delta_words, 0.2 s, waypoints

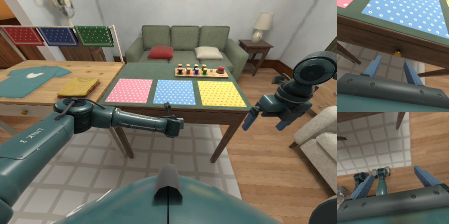R 326 330 259, 0 100 0, 100 0 0, 110. L 13 499 431, 0 68 74, 100 1 -1, 62. Base. Head 0 45. Camera 1246, 0 71 71, 100 0 0

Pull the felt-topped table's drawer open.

R right 0 L right 9 down 17 away 17 tipaway 2 cw 2 B500500500
